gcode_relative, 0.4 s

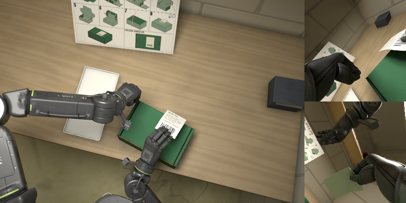R 461 -39 1015, 90 -34 -26, 33 16 93, 0, tips 13 35 104, 18 44 106, 3 42 106, -10 40 102, -23 40 92. L 529 88 1009, 8 -3 -100, -94 33 -9, 0, tips 12 -35 103, 18 -42 105, 4 -41 105, -11 -42 102, -23 -44 92. Base. Camera 218 -82 2043, 30 10 -95, 33 -94 0

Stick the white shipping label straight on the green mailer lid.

T1 G91 G1 X-21.1 Y33.2 Z-26.6 A-1.0 B-1.7 C-0.3 S0.6
T2 G91 G1 X-0.1 Y0.6 Z0.0
